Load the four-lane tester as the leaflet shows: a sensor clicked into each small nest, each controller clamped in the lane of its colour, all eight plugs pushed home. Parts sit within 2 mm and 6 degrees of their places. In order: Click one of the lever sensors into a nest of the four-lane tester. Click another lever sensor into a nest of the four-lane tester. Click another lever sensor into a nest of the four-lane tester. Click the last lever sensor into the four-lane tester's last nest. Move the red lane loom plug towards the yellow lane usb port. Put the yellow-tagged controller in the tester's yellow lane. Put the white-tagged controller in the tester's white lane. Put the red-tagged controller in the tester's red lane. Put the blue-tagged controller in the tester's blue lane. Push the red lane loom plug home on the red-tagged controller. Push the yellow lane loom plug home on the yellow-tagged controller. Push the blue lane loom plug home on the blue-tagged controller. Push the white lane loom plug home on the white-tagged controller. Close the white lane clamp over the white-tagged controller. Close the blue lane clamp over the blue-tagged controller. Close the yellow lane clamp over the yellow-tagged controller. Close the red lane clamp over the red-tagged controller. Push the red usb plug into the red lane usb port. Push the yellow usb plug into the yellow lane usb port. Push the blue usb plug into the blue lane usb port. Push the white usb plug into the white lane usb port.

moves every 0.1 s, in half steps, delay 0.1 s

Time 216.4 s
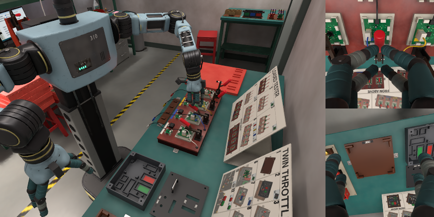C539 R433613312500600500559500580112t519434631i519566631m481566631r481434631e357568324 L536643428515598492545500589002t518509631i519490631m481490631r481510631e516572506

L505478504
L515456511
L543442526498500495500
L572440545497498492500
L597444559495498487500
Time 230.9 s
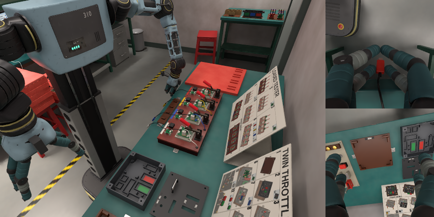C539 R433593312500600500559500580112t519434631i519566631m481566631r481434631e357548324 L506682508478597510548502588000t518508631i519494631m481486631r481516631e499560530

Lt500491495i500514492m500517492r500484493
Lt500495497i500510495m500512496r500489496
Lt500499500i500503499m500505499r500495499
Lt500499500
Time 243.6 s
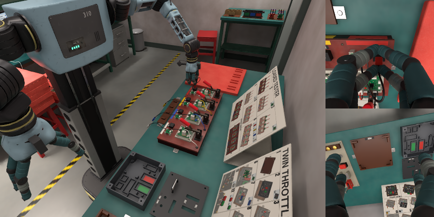C539 R432593312500600500559500580112t519434631i519566631m481566631r481434631e357548324 L540656496507600497545500589000t518503631i519494633m481492631r481505631e495550536

L498514499
L498516499
L498518499
L498520499
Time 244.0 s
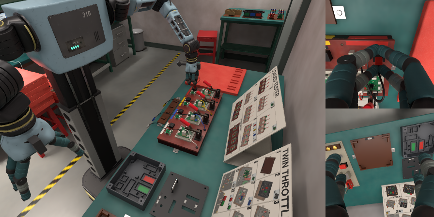C539 R432593312500600500559500580112t519434631i519566631m481566631r481434631e358548324 L540657496508600497545500589000t518503631i519494633m481492631r481505631e495550536

hold
L498520499m500538470
hold
hold
L498512499501500503500t500472480
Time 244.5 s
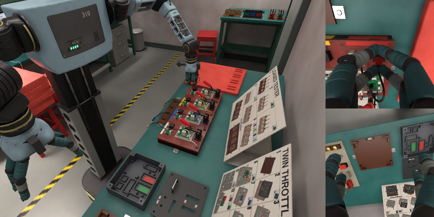C539 R432593312500600500559500580112t519434631i519566631m481566631r481434631e358548324 L540657496508600496545500590000t518503631i519494633m481492631r481505631e495550536

L498506499t500481486i500534474m500530479r500470477
L500504500499500502500t500500496i500510491m500508494r500493493
Lt500517500i500488497m500489500r500514499
Lt500517501i500483499m500485501r500517500
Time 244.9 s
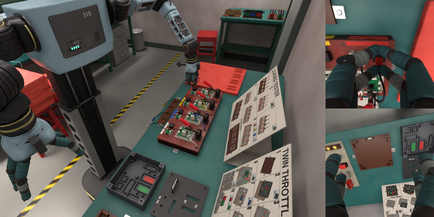C539 R433593312500600500559500580112t519434631i519566631m481566631r481434631e358548324 L540657496508600496544500590000t518508629i519494630m481491629r481507629e494550536

Li500484501m500483502r500519502
Lm500490501r500513501
Lm500497500r500504500
Lr500499500
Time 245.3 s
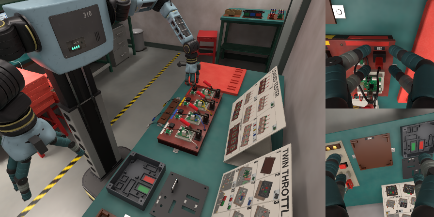C539 R433593312500600500559500580112t519434631i519566631m481566631r481434631e357548324 L540657496508600496545500590026t518521631i519479631m481477631r481524631e495550536

L495498502m500501500
L481492509
L463488517
L441482523502500501500
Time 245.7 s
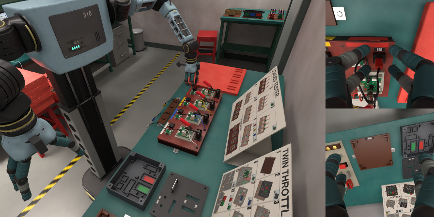C539 R433593312500600500559500580112t519434631i519566631m481566631r481434631e357548324 L538657497508600496545500590027t518521631i519478631m481478631r481522631e493549538

L423484518
L412496494504502506500
L405510463504502510500
L403524436505500513500
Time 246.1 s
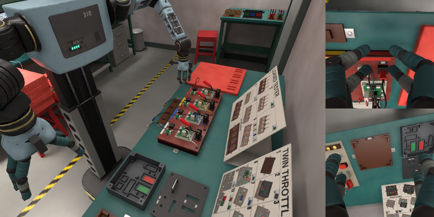C539 R432593312500600500559500580112t519434631i519566631m481566631r481434631e357548324 L525655497506600498545499589027t518521631i519478631m481478631r481522631e489546541

L403532421507500516500
L405534416507500514500
L410534420505500513500
L424528432504500510500
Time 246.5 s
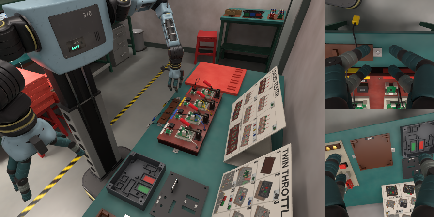C539 R433593312500600500559500580112t519434631i519566631m481566631r481434631e358548324 L512660486499600501545499589027t518521631i519478631m481478631r481522631e493550537

L441522450503500510500
L462512467
hold
hold
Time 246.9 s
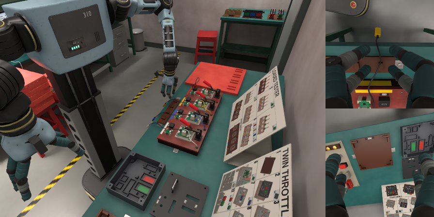C539 R433593312500600500559500580112t519434631i519566631m481566631r481434631e357548324 L503663478494600503545500589027t518521631i519478631m481478631r481522631e499556532

hold
hold
L485510509502504505500
L471522518504508512500
L456542527504512517500e514514482
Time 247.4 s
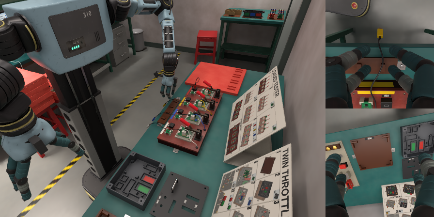C539 R433593312500600500559500580112t519434631i519566631m481566631r481434631e357548324 L501664478493600503546500589027t518521631i519478631m481478631r481522631e499557531

L448560531505514519500e519522475
L459572526504512517500
L471576518
L484568508
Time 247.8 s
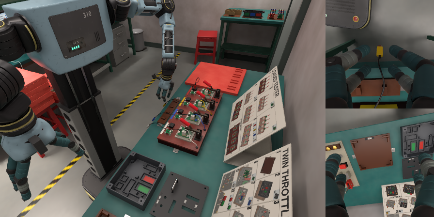C539 R433593312500600500559500580112t519434631i519566631m481566631r481434631e357548324 L494674482483598507552503586027t518521631i519478631m481478631r481522631e502561527

L492554503
L496532500
L497516501
hold
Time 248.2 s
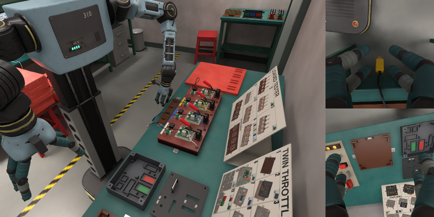C539 R433593312500600500559500580112t519434631i519566631m481566631r481434631e357548324 L493682483482598507552503585027t518521631i519478631m481478631r481522631e504565523

hold
hold
Lt500495500i500505500m500505500r500495500
hold
Lt500495500i500505500m500505500
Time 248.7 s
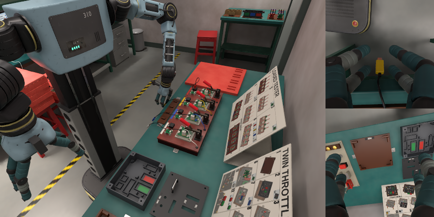C539 R433593312500600500559500580112t519434631i519566631m481566631r481434631e357548324 L493682483482598507552503585025t518521631i519479631m481478631r481521631e504566523

Lt500495500i500505500m500505500r500495500
Lt500495500i500505500m500505500r500495500
Lt500495500i500505500m500505500
Lt500495500i500505500m500505500r500495500
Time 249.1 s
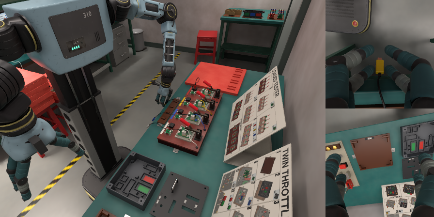C539 R433593312500600500559500580112t519434631i519566631m481566631r481434631e357548324 L493682483482598507552503585012t518514631i519485631m481485631r481515631e504566523

Lt500495500i500505500m500501500r500501500
Lt500495500i500505500m500499500r500501500
Lt500495500i500505500
Li500505500r500499500
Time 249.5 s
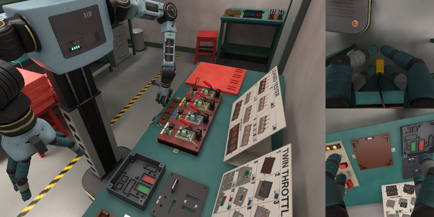C539 R433593312500600500559500580112t519434631i519566631m481566631r481434631e357548324 L493682483482598507552503585001t518508631i519491631m481486631r481515631e504566523

Lt500496498i500505498m500507498r500493498
Lt500488493i500519490m500521491r500479491
Lt500492496i500511494m500514495r500487495
Lt500497499i500504498m500506498r500495498
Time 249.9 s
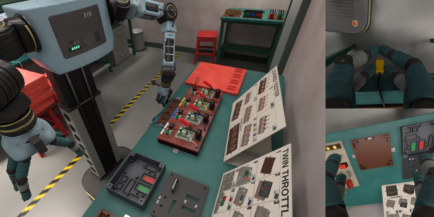C539 R433593312500600500559500580112t519434631i519566631m481566631r481434631e357548324 L493682483482598507552503585000t518504630i519494631m481488631r481513631e504566523

Lt500498499r500495498
Li500504498
L499488502t500499499i500504498
L500468500t500501500i500501499m500505499r500495499
L503440499t500504500i500498500m500503500r500496500
L508412497t500505500i500497500
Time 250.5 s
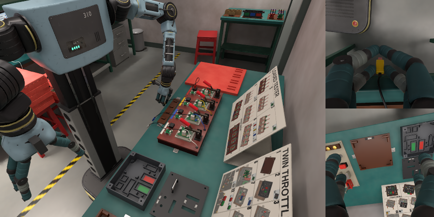C539 R433593312500600500559500580112t519434631i519566631m481566631r481434631e357548324 L493680483482598507552503585000t518506631i519492631m481487631r481514631e503563525

L520396493498498495500r500495499
L536394487493498486500t500502500m500505499r500494499
L548410483488496476500m500506498
L557436482485494468500t500499500r500493498
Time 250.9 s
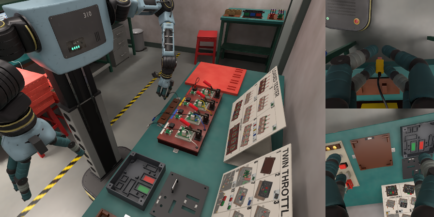C539 R433593312500600500559500580112t519434631i519566631m481566631r481434631e357548324 L497664481486599505552503586004t518511631i519490631m481487632r481513632e498555533

L561458482483492463500m500507497
L565470479480492459500i500501500m500508497r500492497
L567476478480492459500r500491497
L570480477480492459500m500509497
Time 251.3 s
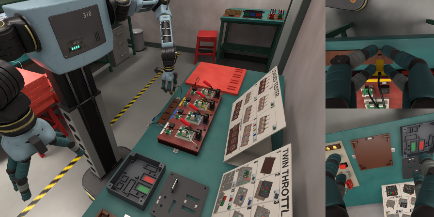C539 R433593312500600500559500580112t519434631i519566631m481566631r481434631e357548324 L506658478503600497549501587004t518510631i519490631m481487632r481513632e494552536

L573488476483494463500r500490496
L572500471486496471500m500510496
L569510470491498481500r500489495
L559518472m500511496
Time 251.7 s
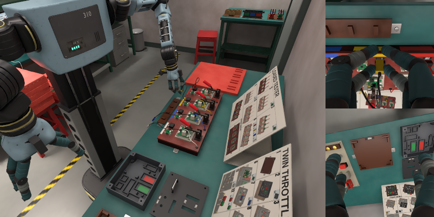C539 R433593312500600500559500580112t519434631i519566631m481566631r481434631e357548324 L518655474523597488546500589003t518510631i519491631m481487632r481513632e494551537

L543516479m500512495r500488495
L524510488
L510504496m500513495r500487495
hold
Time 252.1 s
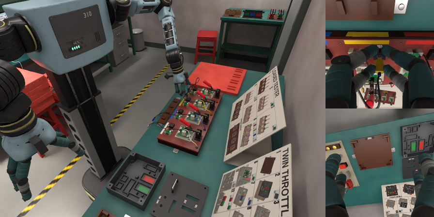C539 R433593312500600500559500580112t519434631i519566631m481566631r481434631e357548324 L526658470527595486545500589003t518510631i519491631m481487632r481512632e498554533

Lm500514494r500486494
hold
Lm500515494r500485494
Lm500516494
L497502501
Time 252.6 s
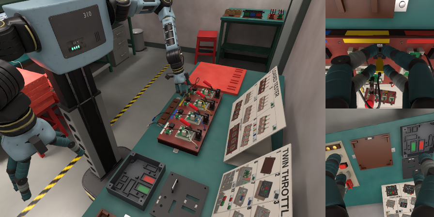C539 R433593312500600500559500580112t519434631i519566631m481566631r481434631e357548324 L527658470527595486546500589003t518510631i519491631m481487632r481512632e498554533

L497504501m500516493r500484493
L497508501m500517493r500483493
L497510501
L497512501m500518492r500482492
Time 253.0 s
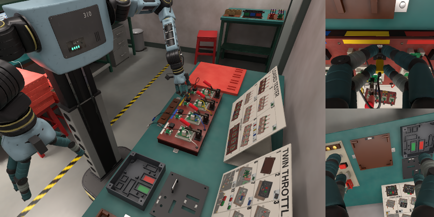C539 R433593312500600500559500580112t519434631i519566631m481566631r481434631e357548324 L527659470528595486546500589003t518510631i519491631m481488632r481512632e498555532

hold
Lm500519492r500481492
Lm500519491
Lr500481491
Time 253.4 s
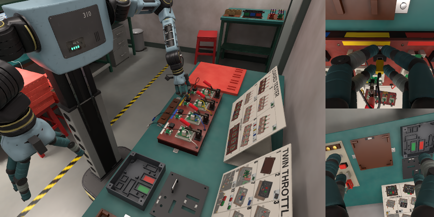C539 R432593312500600500559500580112t519434631i519566631m481566631r481434631e357548324 L526660470528595486545500589003t518510631i519491631m481488632r481512632e499555532

Lm500520491r500480491
hold
L499506502m500520490r500479490
L499510502m500521490
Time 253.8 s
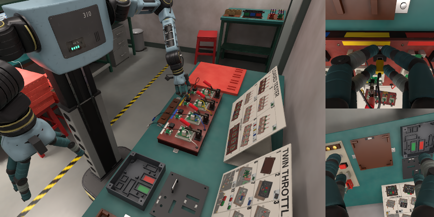C539 R432593312500600500559500580112t519434631i519566631m481566631r481434631e358548324 L526660470528595486545500589003t518510631i519491631m481488632r481512632e499555532

L500512500r500478490
L500512500
L499514502m500522489
L499514502r500477489
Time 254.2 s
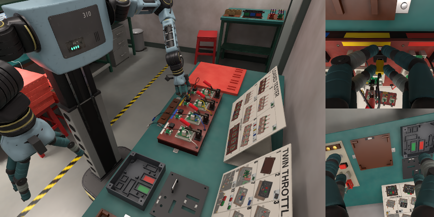C539 R432593312500600500559500580112t519434631i519566631m481566631r481434631e358548324 L527660470528595486546500589003t518510631i519491631m481488632r481512632e499556532

L499514502
L499514502m500523489r500476489
L499516502
Lr500475488
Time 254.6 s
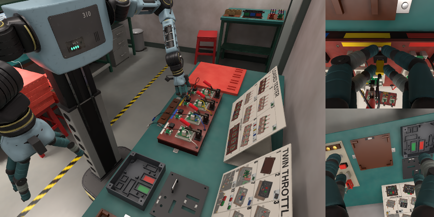C539 R432593312500600500559500580112t519434631i519566631m481566631r481434631e358548324 L526661470528595486545500589003t518510631i519491631m481488632r481512632e499556531

L501514503m500524488
hold
L499512502r500474487
Lm500524488r500473487
L499512502m500525488
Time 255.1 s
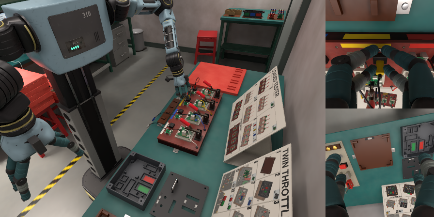C539 R432593312500600500559500580112t519434631i519566631m481566631r481434631e358548324 L527662470529595486545500589003t518510631i519491631m481489631r481512632e499556531

Lr500472486
hold
L499512502
Lm500526487r500471485
hold
Lt500507500i500493500m500520489r500477487
L499508502t500512500i500487500m500513491r500484489
L499504502500500500500m500511491r500485489
L499502502m500509492r500487490
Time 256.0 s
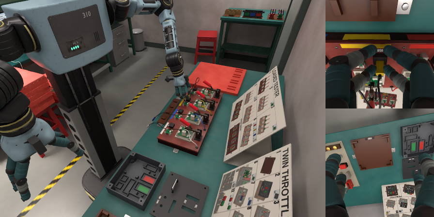C539 R432593312500600500559500580112t519434631i519566631m481566631r481434631e358548324 L527662470528595486545500589018t518518631i519483631m481488630r481512630e500557531

Lm500508494r500489492
L497498501m500507496r500491494
Lm500506497r500493496
Lm500504498r500495497
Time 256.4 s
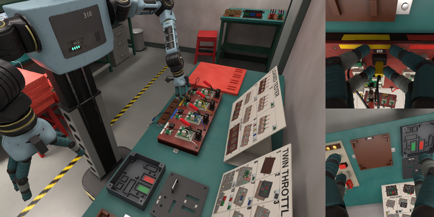C539 R433593312500600500559500580112t519434631i519566631m481566631r481434631e357548324 L527663470529595485545500589027t518522631i519478631m481486628r481512627e499557531

Lm500503499r500496498
Lm500501500r500498499
Lm500500501r500499500
Lm500499501r500501501
Lm500498502r500503502
Lm500497502r500504502
Lm500495502r500506502
Lm500495501r500506502
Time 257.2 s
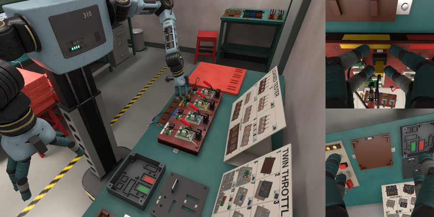C539 R433593312500600500559500580112t519434631i519566631m481566631r481434631e357548324 L527662470529595486545500589027t518522631i519478631m481483630r481516629e499556531

hold
L495498502r500503501
L478492511m500498500
L457486519
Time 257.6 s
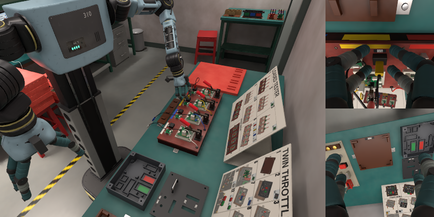C539 R433593312500600500559500580112t519434631i519566631m481566631r481434631e357548324 L527662470529595486545500589027t518522631i519478631m481479631r481521631e499556531

L435482521501500503500
L417482512503500508500
L404490480508500516500
L399500446512500524500e534530460
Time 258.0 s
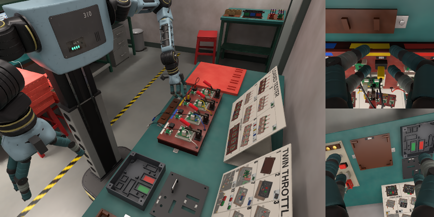C539 R433593312500600500559500580112t519434631i519566631m481566631r481434631e357548324 L516660472527595487545500589027t518522631i519478631m481478631r481521631e496554534

L399510415516500530500e558550427
L400514401517500533500
L401516399518500535500
L404514402517500533500
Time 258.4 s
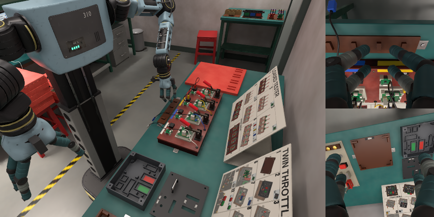C539 R433593312500600500559500580112t519434631i519566631m481566631r481434631e358548324 L500661460511599494545500589027t518522631i519478631m481478631r481521631e506563522

L417512416514500529500
L434508434511500522500
L458506461507500516500
hold
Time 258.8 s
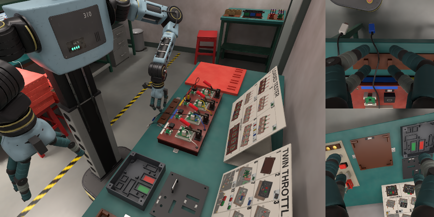C539 R433593312500600500559500580112t519434631i519566631m481566631r481434631e357548324 L487663447496600502545499589028t518522631i519478631m481478631r481521631e511570507

L492500494
hold
hold
hold
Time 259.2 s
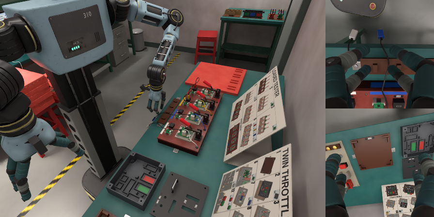C539 R433593312500600500559500580112t519434631i519566631m481566631r481434631e357548324 L486663445494600503545500589028t518522631i519478631m481478631r481521631e511571506

hold
hold
L501502503
hold
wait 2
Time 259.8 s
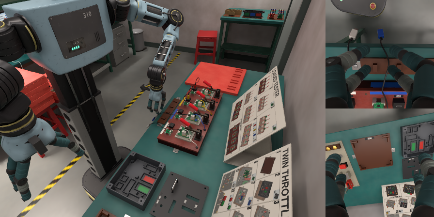C539 R433593312500600500559500580112t519434631i519566631m481566631r481434631e357548324 L486664445494600503545500589028t518522631i519478631m481478631r481521631e511571506

hold
L487508510500498504500
L475520518502494512500
L460540529502490520500
L452556532501488524500
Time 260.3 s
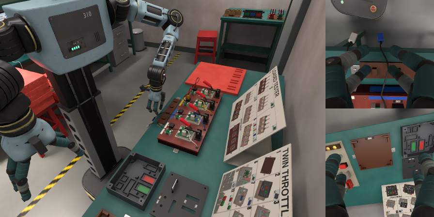C539 R433593312500600500559500580112t519434631i519566631m481566631r481434631e357548324 L483666447489599504543501590028t518522631i519478631m481478631r481521631e510572507

L458568528501490520500
L469574518e493530480
L484566508
L492554503
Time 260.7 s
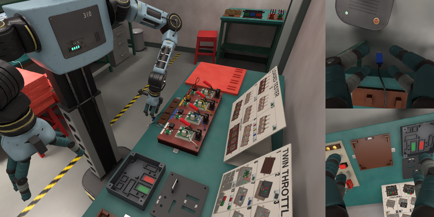C539 R433593312500600500559500580112t519434631i519566631m481566631r481434631e357548324 L477676451480598504538504592028t518522631i519478631m481478631r481521631e509575506

L497534501
hold
hold
hold
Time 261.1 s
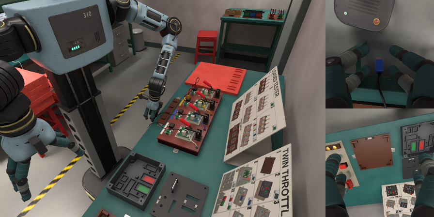C539 R433593312500600500559500580112t519434631i519566631m481566631r481434631e357548324 L477682451480598504538505592028t518522631i519478631m481478631r481521631e508579503

hold
Lt500496500i500504500m500504500r500495500
hold
Lt500496500i500504500m500504500
Lt500496500i500504500m500504500r500495500
